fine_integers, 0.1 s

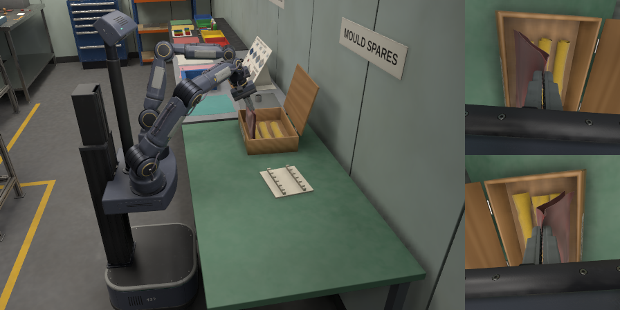R 554 79 220, 39 -1 -92, -92 1 -39, 2. L 556 300 218, 39 0 -92, 92 -1 39, 2. Base. Camera 312 -1570 948, 8 86 -51, 99 -10 -2
55391,7880,21969,-19903,20107,-4144,209,55623,30040,21785,20107,19924,4016,208,0,0,0

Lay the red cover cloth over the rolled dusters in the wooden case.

55785,7897,20690,-19906,20107,-4147,47,56016,30053,20586,20106,19928,4036,64,-2,3,0
